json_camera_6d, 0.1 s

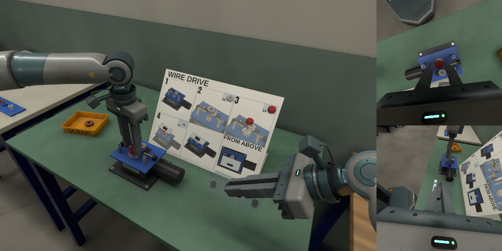R 104 141 516, -70 24 67, 50 -50 71, 13. L -176 65 716, -2 80 59, -77 -39 51, 39. Base. Camera 1445, 2 -80 -60
{"right": {"position": [0.104, 0.141, 0.516], "rotation": [-0.504, -0.831, -0.236, 0.499, -0.503, 0.705], "gripper": 0.013}, "left": {"position": [-0.176, 0.065, 0.716], "rotation": [-0.638, 0.449, -0.626, -0.770, -0.389, 0.506], "gripper": 0.039}, "base": [0.000, 0.000, 0.000]}

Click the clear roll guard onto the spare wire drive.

{"right": {"position": [0.061, 0.124, 0.538], "rotation": [-0.504, -0.830, -0.237, 0.501, -0.505, 0.703], "gripper": 0.000}, "left": {"position": [-0.193, 0.041, 0.704], "rotation": [-0.554, 0.482, -0.678, -0.832, -0.295, 0.470], "gripper": 0.039}, "base": [0.000, 0.000, 0.000]}
